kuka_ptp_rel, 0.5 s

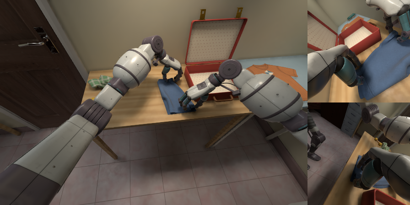R joints 50 54 -29 110 91 -78 -57, 574 -249 34, -1 3 -100, -1 100 3, 44, tips 21 26 153, 30 90 155, 6 91 154. L joints 79 2 -45 66 63 -80 -48, 789 -179 36, -1 1 -100, -2 100 1, 44, tips 22 -26 154, 30 -90 154, 6 -91 154. Torso joints 435. Base. Head -6 54. Camera 210 -8 599, 59 -6 -81, -10 -99 0

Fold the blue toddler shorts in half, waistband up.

R: PTP_REL {A1 0.47, A2 0.80, A3 0.85, A4 1.07, A5 0.69, A6 -0.31, A7 1.84}
R: GRIP(44.8)
L: PTP_REL {A1 -0.16, A2 0.77, A3 0.56, A4 3.42, A5 -2.29, A6 0.16, A7 6.55}
L: GRIP(39.7)
L: SET_thumb({thumb_x 0.2, thumb_y -2.0, thumb_z 0.0})
L: SET_index({index_x 0.0, index_y 0.8, index_z 0.0})
L: SET_middle({middle_x 0.0, middle_y 1.0, middle_z 0.0})
